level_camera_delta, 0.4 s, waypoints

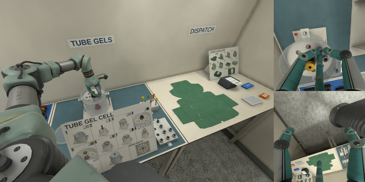R 541 203 -95, 0 100 0, -84 0 54, 142, tips 0 -82 147, 71 41 147, -71 41 147. L -264 518 575, 15 99 -7, 66 -15 -74, 7, tips 0 20 145, 6 -2 148, -7 -3 147. Base. Head 33 40. Camera 1549, 0 65 76, 100 0 0

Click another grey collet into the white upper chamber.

R502501500500500500500 L502517498500500501521t500474486i465518467m532518471 B500500500
